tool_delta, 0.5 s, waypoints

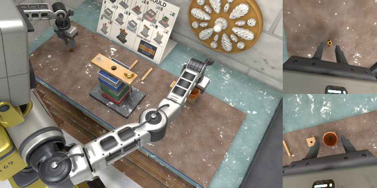R 237 936 640, 18 95 25, 82 0 -57, 68. L -365 981 939, 0 100 0, 87 0 -49, 37. Base. Camera 1893, 0 84 54, 100 0 0

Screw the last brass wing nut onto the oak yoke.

R500500500 L499500536 B500500500
